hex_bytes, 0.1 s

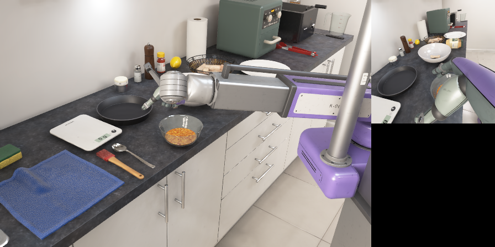R -81 499 1015, -58 70 42, 59 0 81, 91, tips 15 -6 122, 24 100 120, 6 101 123, -9 31 79, -18 32 71. Camera 1606, 1 50 87, 100 -2 0

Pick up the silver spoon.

7B17DC8528047D680338080082E8018007DD8098007D2800800800800800800800
